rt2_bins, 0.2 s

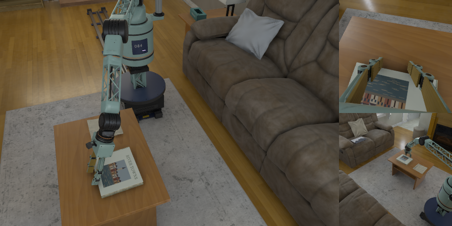R 1021 -539 487, 15 -42 -90, -99 -11 -11, 85. Base. Camera 1946 -478 1688, -69 28 -67, 36 93 1

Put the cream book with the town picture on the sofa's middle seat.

0 130 152 128 128 128 140 132 128 128 128
